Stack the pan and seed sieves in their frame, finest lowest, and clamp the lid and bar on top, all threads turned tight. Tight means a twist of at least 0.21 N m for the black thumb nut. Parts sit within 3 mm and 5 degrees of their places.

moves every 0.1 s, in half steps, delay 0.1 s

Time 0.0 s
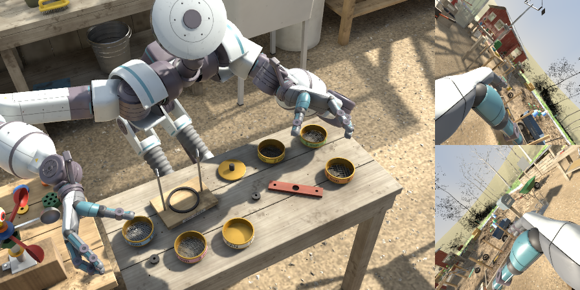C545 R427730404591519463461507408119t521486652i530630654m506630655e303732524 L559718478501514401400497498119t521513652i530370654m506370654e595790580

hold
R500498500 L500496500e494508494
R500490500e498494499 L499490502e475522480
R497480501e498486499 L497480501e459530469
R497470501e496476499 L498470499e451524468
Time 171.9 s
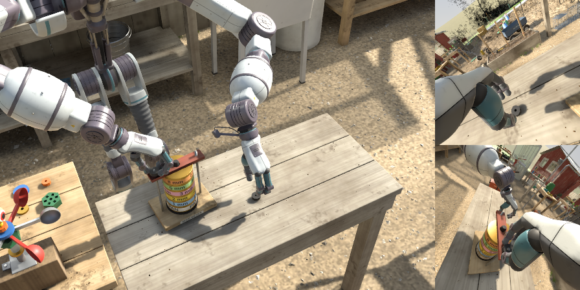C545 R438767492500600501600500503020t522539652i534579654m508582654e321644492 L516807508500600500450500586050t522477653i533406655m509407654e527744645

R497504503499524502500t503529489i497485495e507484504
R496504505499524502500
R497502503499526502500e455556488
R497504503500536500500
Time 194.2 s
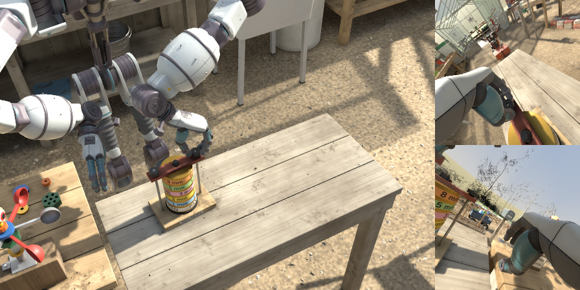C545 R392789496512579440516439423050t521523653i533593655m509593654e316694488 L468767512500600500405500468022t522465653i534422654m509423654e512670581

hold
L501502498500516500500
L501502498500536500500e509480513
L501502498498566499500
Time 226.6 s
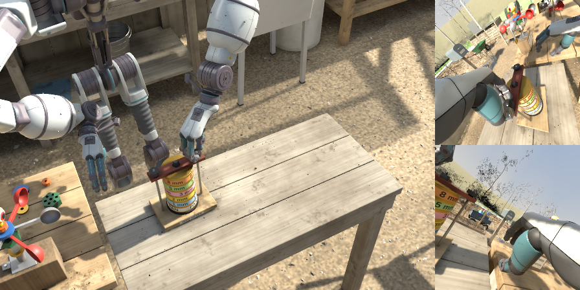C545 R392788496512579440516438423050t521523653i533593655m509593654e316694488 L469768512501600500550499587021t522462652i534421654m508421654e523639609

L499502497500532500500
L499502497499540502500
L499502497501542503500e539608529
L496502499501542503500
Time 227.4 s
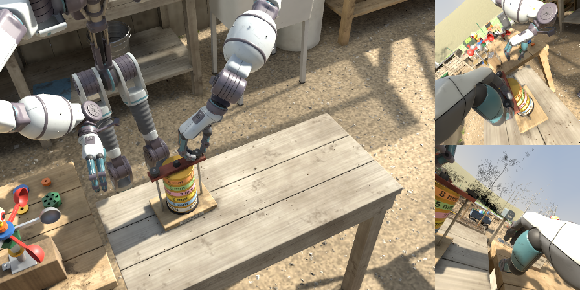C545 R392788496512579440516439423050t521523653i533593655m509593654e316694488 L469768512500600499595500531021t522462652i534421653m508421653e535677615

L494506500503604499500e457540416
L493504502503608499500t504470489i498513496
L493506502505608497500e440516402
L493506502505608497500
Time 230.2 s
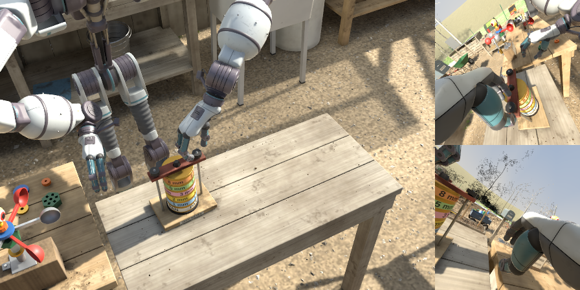C545 R392789496512579440516439423050t521523653i533593655m509593654e316694488 L468765512500600501564500577047t521476653i534409654m509408654e532652616

L500494500498464499500e425370450
L499498502500474500500e436406457
L499502504502482501500e458446472
L499498502502484501500
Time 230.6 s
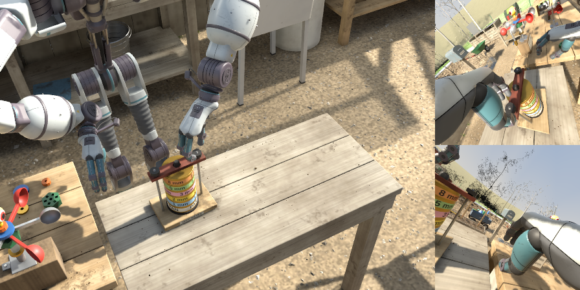C545 R391789496512579440516438423050t521523653i533593655m509593654e316694488 L468764512500600500546500589047t521476653i534409654m509408654e519632608

L501502503502484501500e503502503
L499502502500484500500e531534522
L500500500500482500500
L503498499500482500500
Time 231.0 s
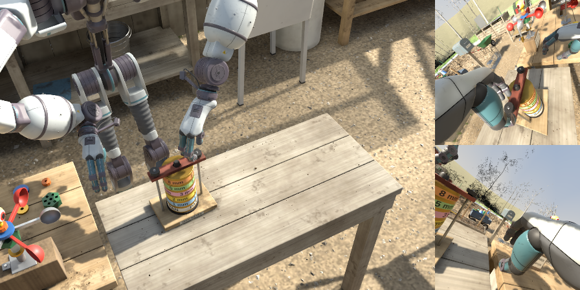C545 R392789496512579440516439423050t521523653i533593655m509593654e316694488 L468765512500600500537500593047t521476653i534409654m509408654e521634609

L503498499500482500500
L500502500500484500500
L498500499498484499500
L500502500500484500500
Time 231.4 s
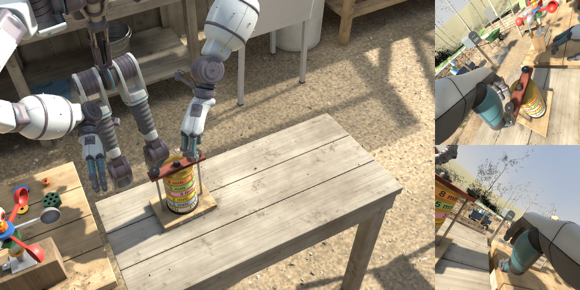C545 R392789496512579440516439423050t521523653i533593655m509593654e316694488 L468764512500600500524500597047t521476653i534409654m509408654e529645615

L500500500500482500500
L500500500500468500500
L500502500500440500500e513550498
L500504500500416500500
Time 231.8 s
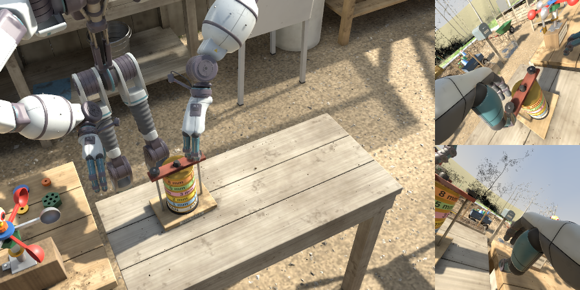C545 R392789496512579440516439423050t521523653i533593655m509593654e316694488 L469764512500600501498499600047t521476653i534409654m509408654e532653616

L499500497500400500500e484536445
L496502499500390500500e465522418
L497502497501386498500e449516401
L497500497501386498500e441518400
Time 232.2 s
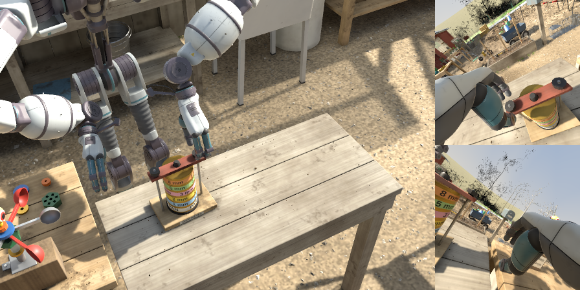C545 R392788496512579440516438423050t521523653i533593655m509593654e316694488 L469764512498600499430499571047t521476653i534409654m509408654e527659603

L498504499503386499500
L500502500503386499500e442532411
L499504502504386499500
L497502501504394499500e453538435
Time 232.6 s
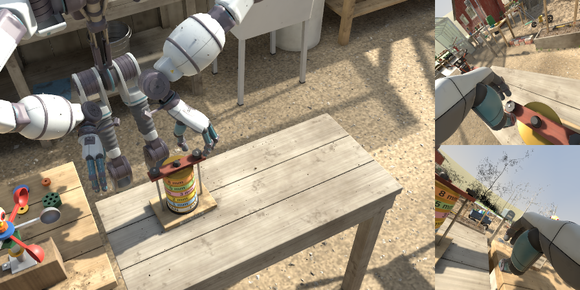C545 R392789496512579440516439423050t521523653i533593655m509593654e316694488 L469764512499600498400499498047t521476653i534409654m509408654e517666587

L498500499504432499500
L498500499503472499500
hold
hold
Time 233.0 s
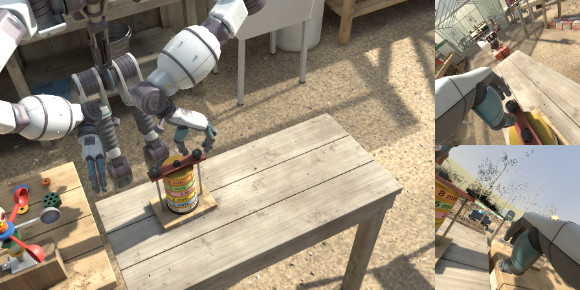C545 R392789496512579440516439423050t521523653i533593655m509593654e316694488 L469764512500600500405500468047t521476653i534409654m509408654e513669582

hold
hold
L503508497t500496500i500503500m500503500
L505514497t500492500i500507500m500506500
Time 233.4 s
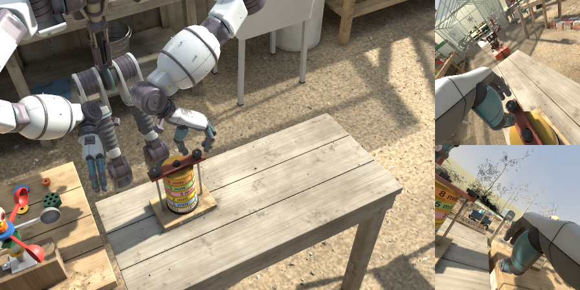C545 R392789496512579440516439423050t521523653i533593655m509593654e316694488 L469764512500600500405500468047t521476653i534409654m509409654e513669582

L504516499t500489500i500510500m500509500
L502512501t500489500i500511500m500511500
Lt500497500i500502500m500501500
L500504500500504500500t501487497i499505498m500504498
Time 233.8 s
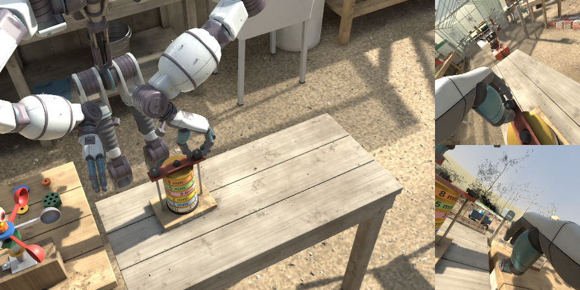C545 R392788496512579440516439423050t521523653i533593655m509593654e316694488 L469767511500600500405500468026t521466653i534420655m509419654e513671582

L500504500501516498500t503475491i498510496m500509495
L502504501501534498500t504466487i498515495m499515494
L504504501500564500500t503469488m499513495e520470529
L504502501500592500500t503467487i498517494m499516494
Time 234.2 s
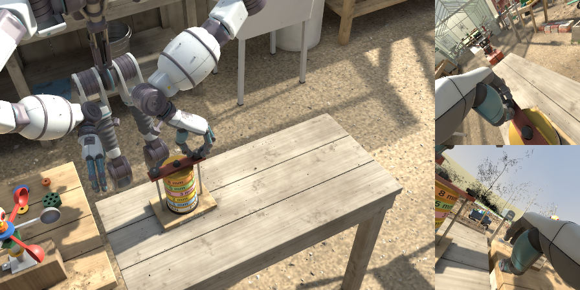C545 R391789496512579440516439423050t521523653i533593655m509593654e316694488 L469768511500600500400500492022t522462652i533421654m508420653e515668584

L503502503498606499500i498517495e545460564
L504502501498608499500
L504502501500608500500e554472584
L502502501500608500500e552476589
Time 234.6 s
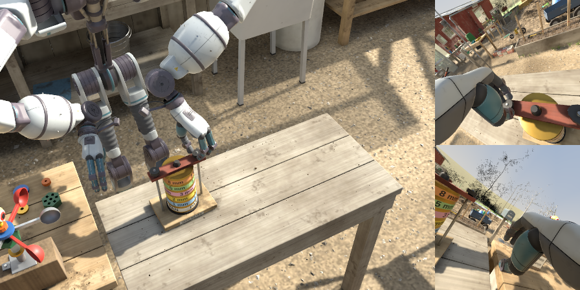C545 R391789496512579440516439423050t521523653i533593655m509593654e316694488 L469768511500600501422500562021t522462652i534422654m508420653e524661598

L502502501498610499500e549478593
L502502501497608501500t503468488i497515495m500514495
L502502501497604501500e527472567
L502502501499600502500t503470489i498514495
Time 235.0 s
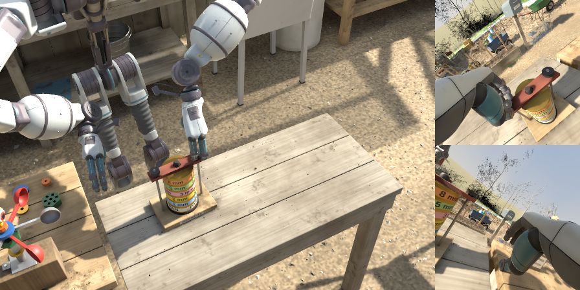C545 R392789497512579440516439423050t521523653i533593655m509593654e316694488 L469768512501600501486499599021t522462652i533421654m508420653e531656613

L501500498497574501500t502471489m500514494e489444509
L501500496497542501500
L501500498499522502500t502472490m500513495
L499500497499518502500
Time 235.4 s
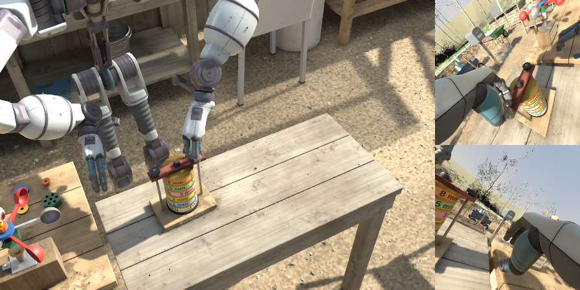C545 R392789496512579440516439423050t521523653i533593655m509593654e316694488 L469768512501600500523499597021t521462652i534422654m508420654e529646614

L499500497499518502500
L499500497499518502500
L499500497500518500500e472464477
L499500497500518500500
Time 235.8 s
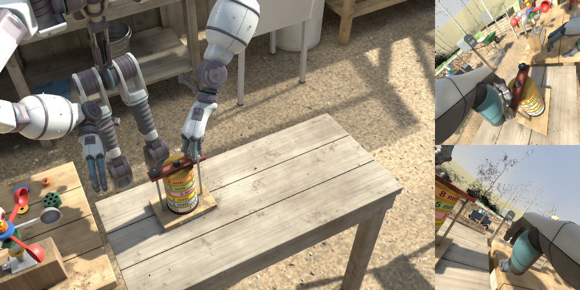C545 R392788496512579440516438423050t521523653i533593655m509593654e316694488 L469768512500600500535500594021t521463652i534422654m509420654e524639610

L499500497500516500500e470470474
L499500497500516500500e482482484
L500500494498516499500t504472490i498512496
L498500493498516499500e537552524
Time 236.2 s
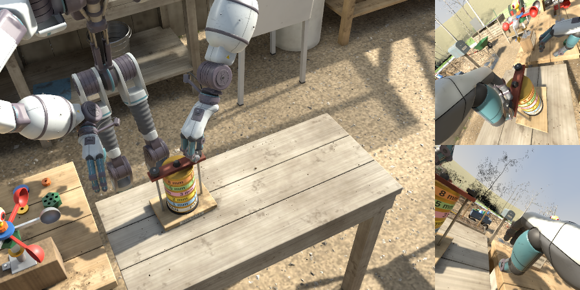C545 R392789496512579440516439423050t521523653i533593655m509593654e316694488 L469768512501600501546499589021t521463652i534422654m509420654e520635607

L499502496498520499500
L503502499500530500500
L501502498499538502500
L501502498499542502500
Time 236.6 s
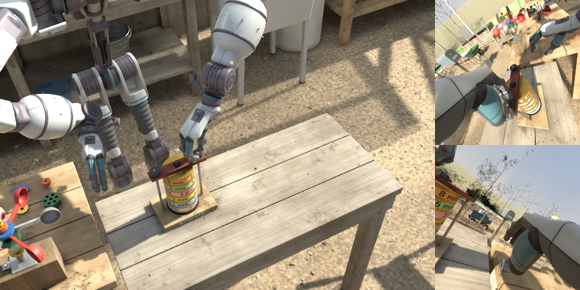C545 R392789497512579440516439423050t521523653i533593655m509593654e316694488 L469768512501600500563499578021t522463652i534422654m509420654e533656616

L500502500499544502500
L500504500500550500500
L500506500502564501500e503578484
L498506499502576501500t503470489i497513496m500513494
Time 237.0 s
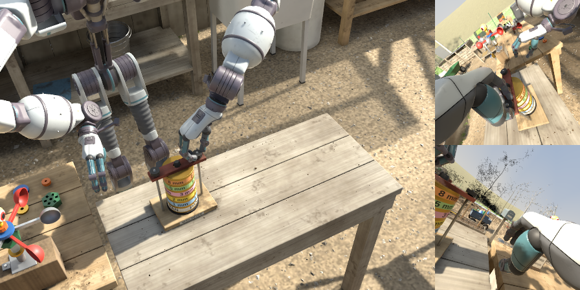C545 R392788496512579440516439423050t521523653i533593655m509593654e316694488 L469767512501600500587499550021t522462652i534422654m509420654e536673618

L498506499502588501500e478558443
L497506501503600499500
L497506501503608499500t503469488i498515495m499515494e451530407
L496506501503608499500
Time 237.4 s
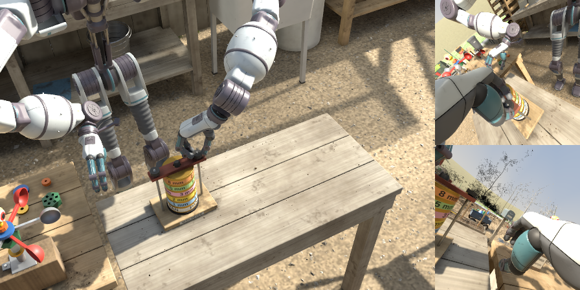C545 R392789496512579440516439423050t521523653i533593655m509593654e316694488 L470767511500600499599500484021t522463652i533422654m509420653e530683604

L495506503503608497500e438508403
L495506503503608497500e434498408
L495506503503610497500
L495506503503608497500t503471490i498512496m500513495e441490427
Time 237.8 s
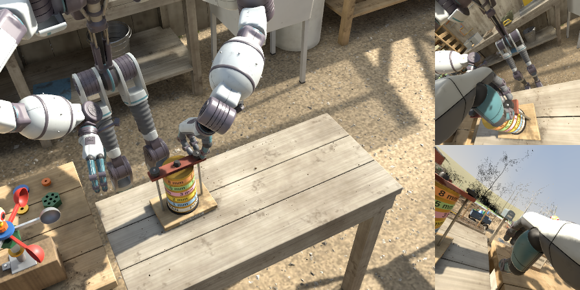C545 R392789496512579440516439423050t521523653i533593655m509593654e316694488 L470767511499600499560499420021t522463652i534423653m508421653e518683587

L495504503503590497500t501486496i499505498m500506498
L495502503503564497500t499500500i500499500m500499500
L497500503503536497500t499500500
L499498504t499500500i500499500m500498500
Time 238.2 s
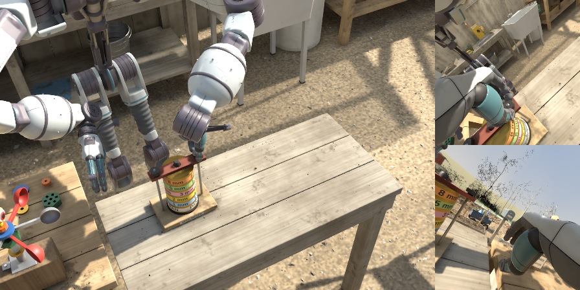C545 R392789496512579440516439423050t521523653i533593655m509593654e316694488 L470767511499600500516500401025t523467653i534422653m509420653e512682580

L497490503i500499500
L497482503t499499499i500498500m500497500e500484500
L497482501500468500500t499503499i500494500m500494500e512490514
L500490500500424500500t499509500i500490501m500490501e531504535
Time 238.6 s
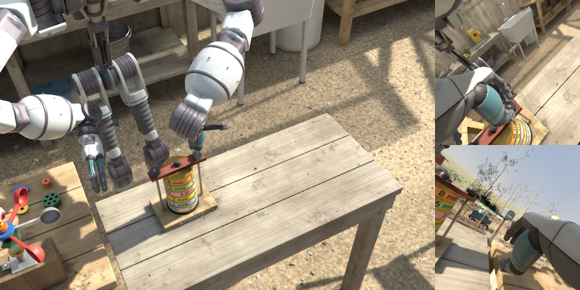C545 R391788496512579440516439423050t521523653i533593655m509593654e316694488 L469764511500600500522500402029t522467652i534419653m509417653e513680581

L504500501499394502500i500490501e549516557
L506502502499384502500
L504500501499384502500e565506587
L502500501499384504500e565498595
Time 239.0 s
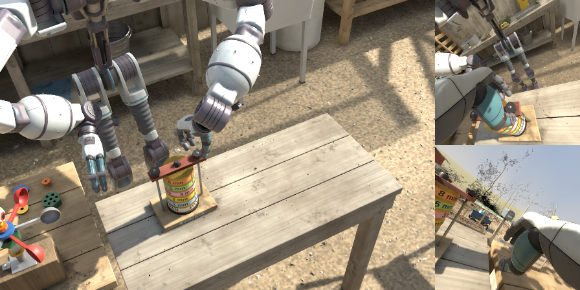C545 R392789496512579440516439423050t521523653i533593655m509593654e316694488 L469764512502600501584499446046t521476653i534409654m509409654e523682594

L500498500497384503500i500499500e563488601
L500496500497384503500e558478604
L501500503496392505500
L502498501496404505500e533456577
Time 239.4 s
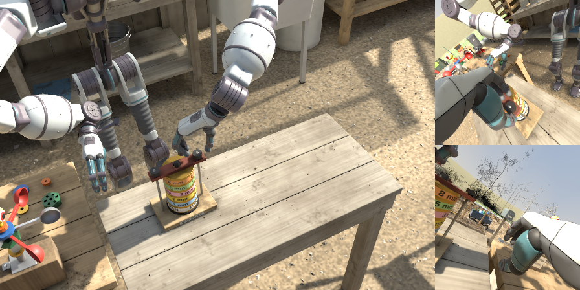C545 R391789496512579440516439423050t521523653i533593655m509593654e316694488 L469764512502600501597498523047t521476653i534409654m509409654e534677612

L500496500494414505500
L499496497495432503500
L497502501497448501500e496434513
L498500499497456501500
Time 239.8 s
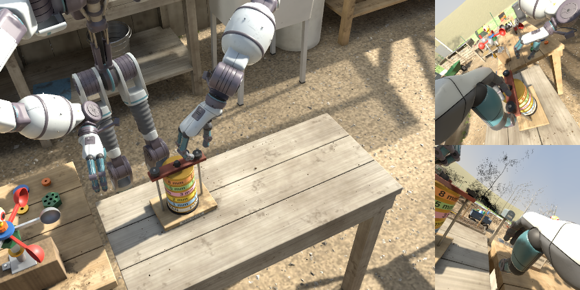C545 R391789496512579440516439423050t521523653i533593655m509593654e316694488 L469765512500600501574499568047t521476653i534408654m509409654e536664619

L499496497497458501500e475408486
L497500501499458502500
L497498501500464500500e452398464
L497494501500470500500e458424472
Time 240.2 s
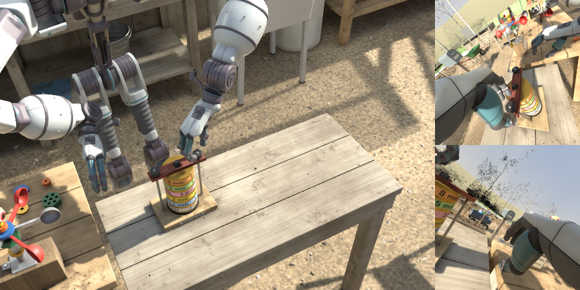C545 R392788496512579440516438423050t521523653i533593655m509593654e316694488 L469764511500600500551500586047t521476653i534408654m509409654e529645615

L497500501502472501500e481466488
L499502502502472501500
L499504502500472500500
L502500501498472499500e540570533
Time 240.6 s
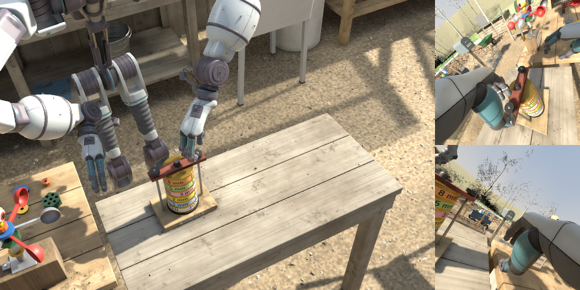C545 R391789496512579440516439423050t521523653i533593655m509593654e316694488 L469765512500600501535499594047t521476653i534408654m509409654e527641614

L503498499498470499500e538574533
L502500501500470500500e530568524
L500500500500454500500
L498502499500432500500e509554492
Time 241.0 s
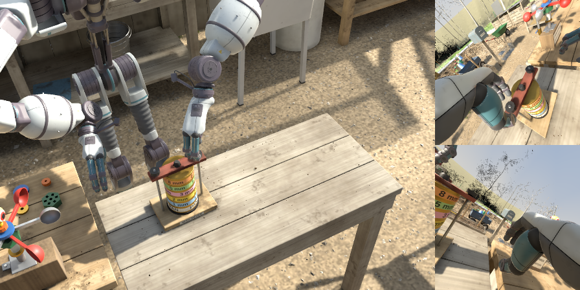C545 R392789496512579440516439423050t521523653i533593655m509593654e316694488 L469764512500600501508499600047t521476653i534408654m509409654e535658620

L499500497500416500500e494540467
L499500497500404500500e477528439
L498506499500392500500e463524415
L497502497501386498500e451520401
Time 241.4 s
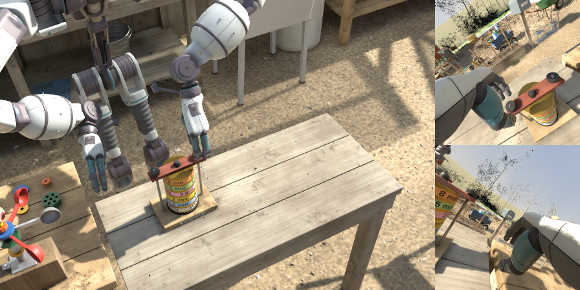C545 R392789497512579440516439423050t521523653i533593655m509593654e316694488 L470764512499600500444499583047t521476653i534408654m509409654e532666610

L497500497501386498500e442520396
L498504499503386499500e436514396
L500504500503386499500e435516405
L500500500504386499500e439524418
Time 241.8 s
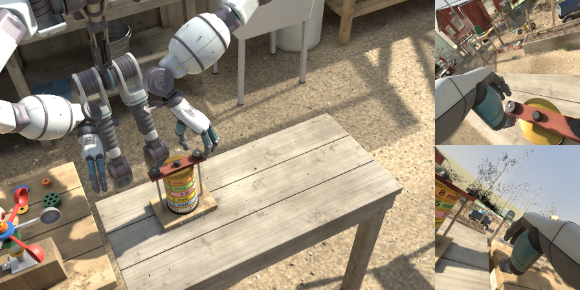C545 R392789496512579440516439423050t521523653i533593655m509593654e316694488 L470764511499600498401499515047t521476653i534408654m509409654e521669591

L497504501504396499500e442506430
L497502501504436499500
L498498499503476499500e479486479
hold
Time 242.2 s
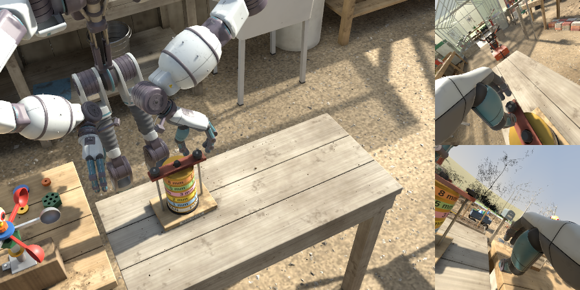C545 R392789496512579440516439423050t521523653i533593655m509593654e316694488 L470764511500600499406500467047t521476653i534408654m509409654e513670582

hold
hold
L498504499
L501512498t500496500i500503500m500503500
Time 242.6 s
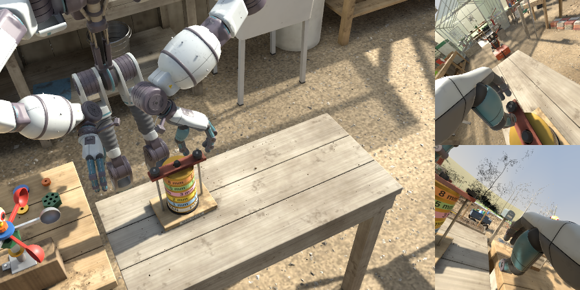C545 R392789496512579440516439423050t521523653i533593655m509593654e316694488 L470764511500600500406500467047t521476653i534408654m509409654e513670582

L501520496t500495500i500505500m500504500
L501520498
L500516500t500496500i500505500m500504500
L500512500t500497500
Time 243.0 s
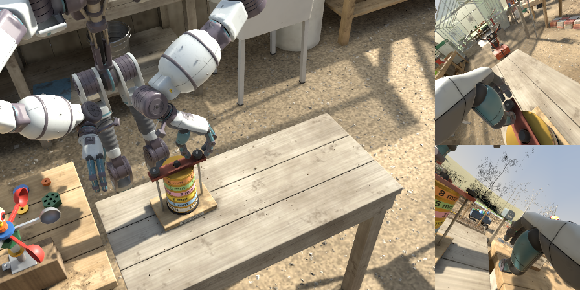C545 R392789496512579440516439423050t521523653i533593655m509593654e316694488 L470768511500600500405500467037t521471653i534414654m509413654e512672581

L500508500t500498500i499501500m500501500
Lt501487497i499506498m500506498
L502504501t502475493i498512497m500511496
Lt503474492i499513497m500512496
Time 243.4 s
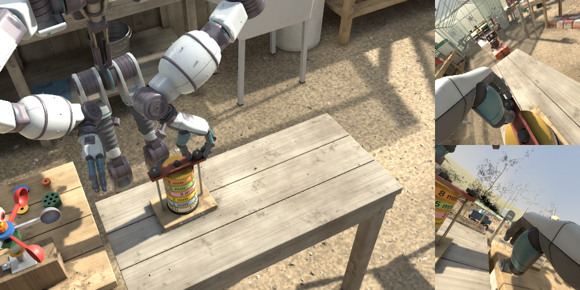C545 R391789496512579440516439423050t521523653i533593655m509593654e316694488 L469769511500600500405500467025t522464652i533418654m509420652e512673581

Lt502482495i499510498m500506498
L502504501t501486497i499508499m500504500
L502506501t500494499i499505499m500500501
L502508501t500501501i500501500m500497502
Lt500502501m500497501
L500510500t500505501i500499500m500496501
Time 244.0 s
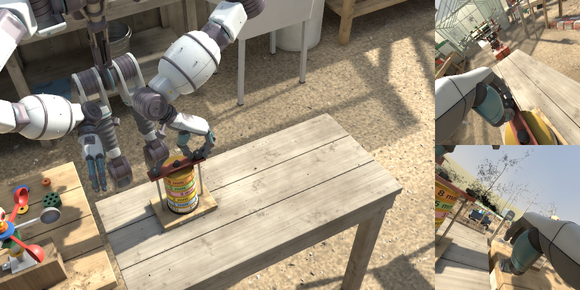C545 R391789496512579440516439423050t521523653i533593655m509593654e316694488 L470769511500600499406500467025t522464652i533418654m509419654e512673581

hold
Li500499500
L502508501t500501500i500501500m501500500
L502504501t501489498i499507499m500505499
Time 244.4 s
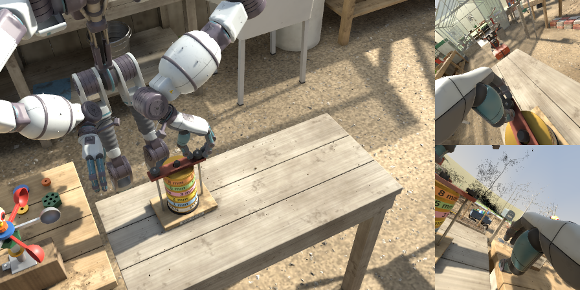C545 R391789497512579440516439423050t521523653i533593655m509593654e316694488 L470769511500600499406499467028t522465652i533417654m509417654e513673581

L502500501t502476493i499513497m499511496
L502498501t503466488i498518495m499515494
Lt503468488i498518494
Lt503467487i498521493m500514495
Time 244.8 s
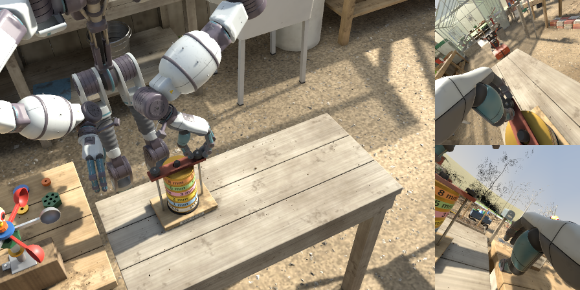C545 R391789496512579440516439423050t521523653i533593655m509593654e316694488 L470769511500600500406500467022t522462652i533418655m509421653e513673581

L501498503500508500500t503467487i497522493
L502498501500546500500i497522493e513474519
L500498500500588500500m499514494
L500498500500610500500e542454559
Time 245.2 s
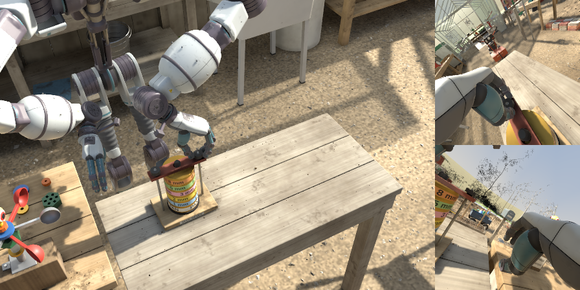C545 R392789496512579440516439423050t521523653i533593655m509593654e316694488 L470769511500600500402500479022t524462652i533417655m509422653e513671582

L497498501500616500500e550458574
L497498501499616502500t498468487i498525491e555462586
L497498503499608502500i497520492
L497498503497570501500
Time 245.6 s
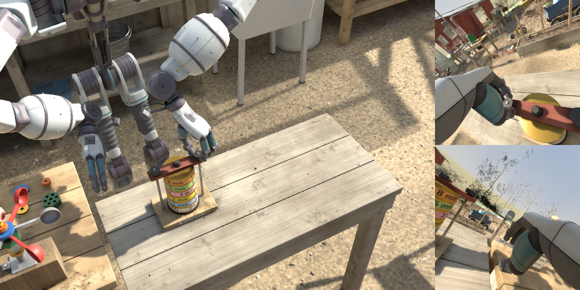C545 R392788496512579440516438423050t521523653i533593655m509593654e316694488 L470769511501600501422500562020t526461652i534420655m509422653e525661600

L497496501497528501500
hold
Lt497468487i497520493
L496496501
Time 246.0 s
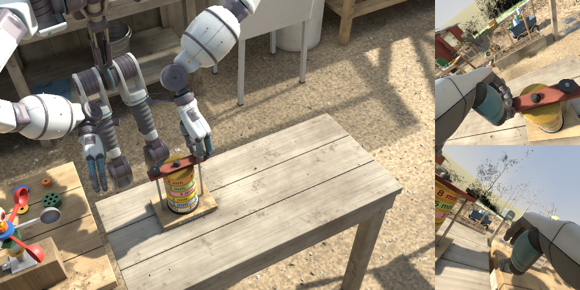C545 R392789496512579440516439423050t521523653i533593655m509593654e316694488 L470769511501600500437500577020t525461652i533419654m508422653e527661603

L497498501499506502500e501492504
L497498501499542502500e515486532
L497498501500584500500
L499498504500604500500e529474568
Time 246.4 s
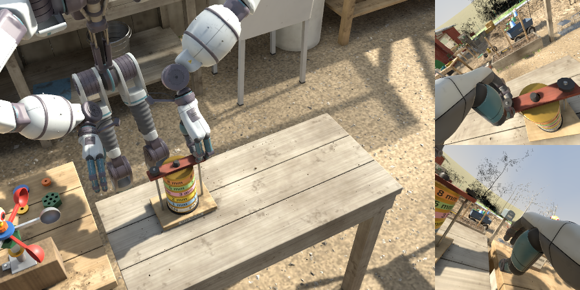C545 R392789496512579440516439423050t521523653i533593655m509593654e316694488 L470769511500600501452500588020t524461652i533419654m508422653e530659609

L499498504499604502500e509452545
L497498503499582502500t495469488i498523493m500512495
L494498500499552502500t490470488i500526492
L493500502499532502500t487471488i500528491m500509496
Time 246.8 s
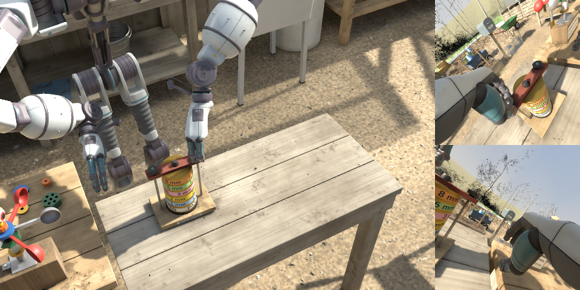C545 R392789496512579440516439423050t521523653i533593655m509593654e316694488 L470769511501600500512500599019t532459652i530413656m508425653e531651615

L497500503501524503500
L502498507502524501500t486472488
L503498503502522501500
L501498503502522501500
